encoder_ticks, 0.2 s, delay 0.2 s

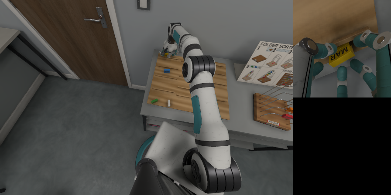R joints -33 70 41 -1 56 5, 729 429 38, 20 11 -97, 85 47 22, 32, tips 0 -27 146, 41 -13 147, 13 18 147, -13 18 147, -41 -13 146. Torso joints 641. Base. Camera -3 219 765, 37 21 -91, 49 -87 0
1673,2840,2519,2035,2684,2100,32,0,-27,146,41,-13,147,13,18,147,-13,18,147,-41,-13,146,641,0,0,2048

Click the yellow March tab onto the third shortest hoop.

1673,2840,2519,2035,2684,2100,14,0,-15,148,33,-11,149,8,12,147,-9,12,147,-33,-11,148,641,0,0,2048
